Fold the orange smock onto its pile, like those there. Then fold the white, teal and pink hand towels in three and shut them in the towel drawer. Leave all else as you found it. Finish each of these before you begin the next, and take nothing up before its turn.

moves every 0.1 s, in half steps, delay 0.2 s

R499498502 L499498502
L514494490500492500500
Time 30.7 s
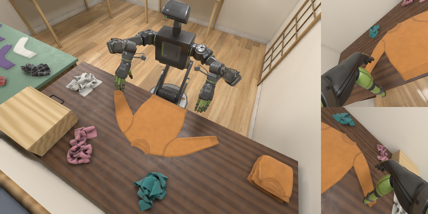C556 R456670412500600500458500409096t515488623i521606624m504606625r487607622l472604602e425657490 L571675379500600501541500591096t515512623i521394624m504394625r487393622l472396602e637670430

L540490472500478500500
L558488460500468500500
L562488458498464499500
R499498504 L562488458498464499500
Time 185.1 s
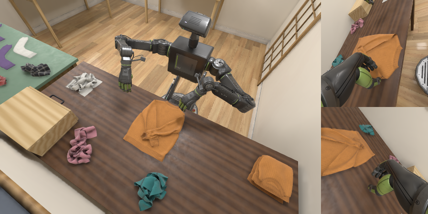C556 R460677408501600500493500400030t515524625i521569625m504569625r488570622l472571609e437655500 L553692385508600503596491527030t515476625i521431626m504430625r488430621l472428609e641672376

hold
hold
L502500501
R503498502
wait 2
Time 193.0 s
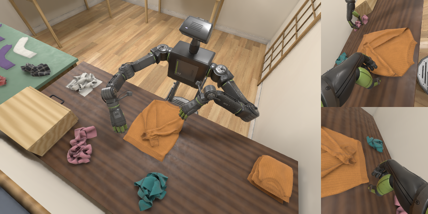C556 R456693345502600494542494409030t515524625i521569625m504569625r488570622l472572609e453670439 L552692369508600502596491527030t515476625i521431626m504430625r488430621l472428609e641671361

hold
hold
hold
hold
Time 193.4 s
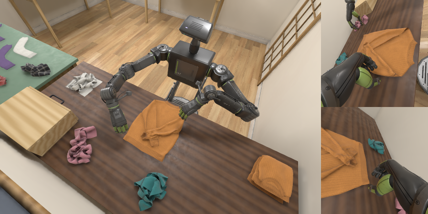C556 R457693345503600494544493410030t515524625i521569625m504569625r488570622l472572609e453670439 L552692369508600502596491527030t515476625i521431626m504430625r488430621l472428609e641672361

hold
R498498503
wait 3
R500504500t500504499i500498499r500497500l500497500 L466500527500510503500t500496500i500502500m500501500r500504500l500504500
R501508498t501511498i500495499m500498500 L431502552499520504500t501486497i500508498m500503499
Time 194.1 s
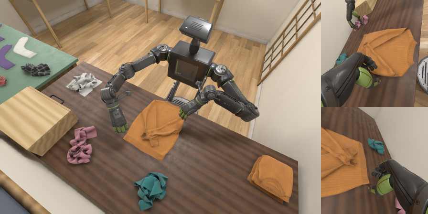C556 R457693345503600494543493410030t515524625i521569625m504569625r488570622l472572609e453670439 L552692369508600502596491527030t515476625i521431626m504430625r488430621l472428609e641672361

R500510497t500505499i500498500m500499500 L415502560499524504500t500495499i500503499m500501500
R500510497502500501500t501511497i500495499m500498499 L415502560499524504500t501486496i500508498m500505499
R502508497t499496501i500502500m500501500 L418502559499522504500t500501500i500499500m499500500
R504508498502500501500t500503500i500498500m500499500 L421502559501522506500t500492498i500504499m500502499
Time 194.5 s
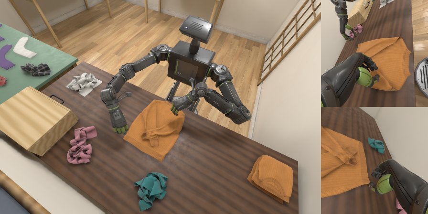C556 R456696344503600495543494410020t516532623i521565625m504568625r488567622l472569609e454671438 L536693380506600501599494511017t516467623i521436624m504433625r488434621l472432609e622673356

R504508498t500508498i500496499m500497500 L421502559501522506500t499509503i500496502m500500501
R502510497t501512497i500494499 L421502559498524506500t499508502m500501501
R501510498502500501500t499493502i500503501m500499501 L423504556498524506500i500497501
R501512498t499488503m500501501 L430508553501522506500
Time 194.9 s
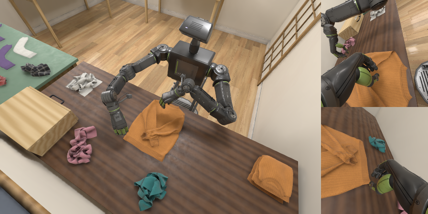C556 R457698344502600496543495410012t516537622i521562624m504566625r488567622l472569609e454672437 L520694391503600501600497497015t515465623i521437625m504434625r488434621l472432609e607674356

R504514498 L443518542502516504500
R504520498 L457526533500510503500
R504522498 L465532524499508502500
R504524498 L470534521499508502500
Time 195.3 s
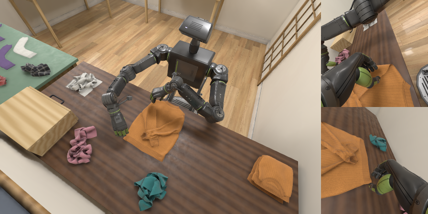C556 R457701343502600496543496410023t515528624i521566625m504566625r488567622l472569609e455673436 L506697401501600500598499482022t515472624i521435625m504434625r488434621l472432609e591676359

R504522498 L474534519500508503500
R504522498 L478534516502506501500
R504520498 L486530512500504500500
R504518501 L494526508e499508502
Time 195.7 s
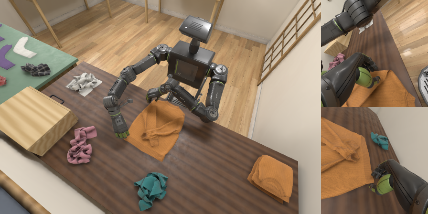C556 R457708342502600496543496410024t515528624i521566625m504566625r488567622l472569609e456676436 L498706406500600500597500476022t515472624i521435625m504434625r488434621l472432609e583681362

R503518502 L499522502
R502518501 L501520498
R503516500 L502522501
R503514500 L502520501
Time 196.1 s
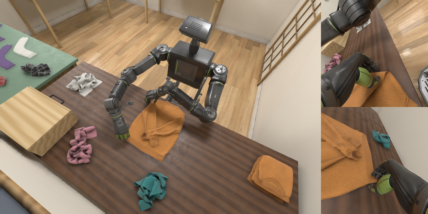C556 R457712342502600496543496410024t515528624i521566625m504566625r488567622l472569609e456679437 L497712407500600500597500475022t515472624i521435625m504434625r488434621l472432609e583683363

R503508502 L503512502
hold
hold
hold
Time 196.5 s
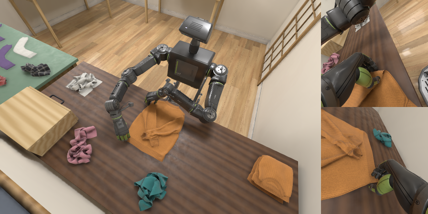C556 R457715342502600496543496410024t515528624i521566625m504566625r488567622l472569609e456680437 L497715407500600500597500475022t515472624i521435625m504434625r488434621l472432609e584685363

hold
hold
R503496500 L501496498
hold
L503498500
R504498501
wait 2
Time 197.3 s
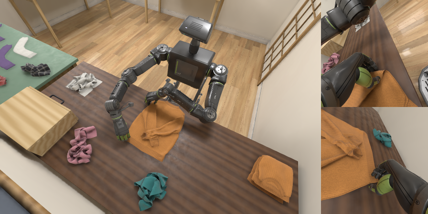C556 R457714342502600496543496410024t515528624i521566625m504566625r488567622l472569609e456680437 L497715406500600500597500475022t515472624i521435625m504434625r488434621l472432609e584685363

R502498501
R502500501 L502500501
R502502501 L502504501
R502504501 L503504500
R503504500 L503504500
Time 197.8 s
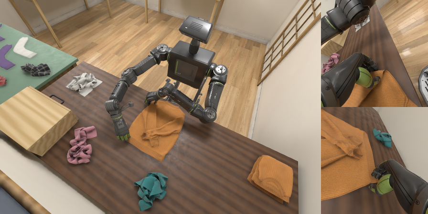C556 R457715342502600496543496410024t515528624i521566625m504566625r488567622l472569609e456680437 L497715407500600500597500475022t515472624i521435625m504434625r488434621l472432609e584686363

R503504500 L502504501
R502504501 L502504501
L502504501
L503504500
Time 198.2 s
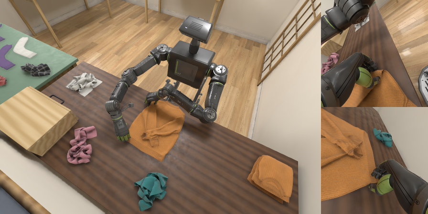C556 R457716342502600496543496410024t515527624i521566625m504566625r488567622l472569609e456681437 L497716407500600500597500475022t515472624i521435625m504434625r488434621l472432609e584686363

R502506501m500501500 L503504500
Lt501500501
Rt501500500
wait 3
Rt500505500i500495500m500496500r500494500l500495500 Lt501494500i500504500m500505500r500504500l500505500
hold
R502504501i500494500m500496500r500494500l500495500 Li500504500m500505500r500504500l501505500
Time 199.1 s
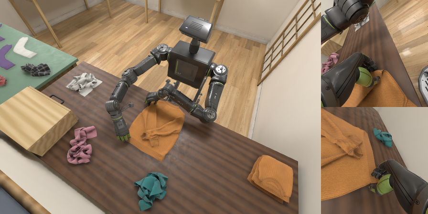C556 R457716342502600496543496410024t515527624i521566625m504566625r488567622l472569609e457681437 L497716406500600500597500475021t515471625i521435625m504435625r488434621l472432609e584686363

Rt500506500i500494500m500495500r500494500l500495500 Lt500493499i500504500m500506499r500505500l501505500
Ri500494500r500494500l500495500 L500504500t500493499i500504500l500505500
Rt500505500i500494500m500496501r500494500l501495500 Li500504500m500505500r500505500
Rt500506499i500493499m500495500r500494500l501495500 L502502501t500494500i500505500m500505500r500505500l500505500
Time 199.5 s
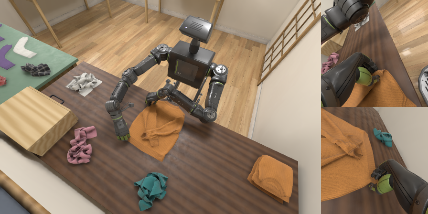C556 R458716342502600496543496410014t515531625i521560626m504561625r488559622l472562609e457681436 L497716406500600500597500475011t515466625i521440625m504441625r488440621l473439609e584686363

Rt500506499i500493499m500495500r500494500l500495500 Lt501495500i500505500m500505500r500505500l500505500
R500506503t500506500i500493499m500495500r500494499l500495500 Lt501494500i500505500m500506500r500505500l500505500
Ri500494499m500495500r500494499l500495500 L502504501t501496500i500506500m500506500r500505500l500505500
Rt501504500i500495499m500495500l500495500 Lt501497499i500506499m500506499r500505500l500505500
